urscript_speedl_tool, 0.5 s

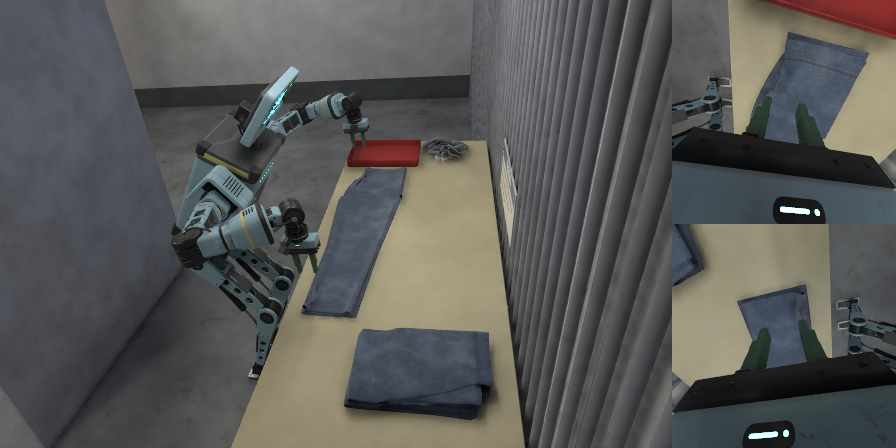R -188 948 1229, 10 100 -2, -97 10 21, 40. L 12 947 2130, 8 100 -2, 97 -9 -23, 35. Base. Camera 1127, -6 54 84, 99 10 0

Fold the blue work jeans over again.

speedl(in_tool([0.005, -0.019, 0.038, -0.05, 0.00, 0.50]), a=5) # right
rq_move(93) # right
speedl(in_tool([0.000, 0.000, 0.000, 0.00, 0.00, 0.00]), a=5) # left
rq_move(175) # left
set_base([0.000, 0.000, 0.000])
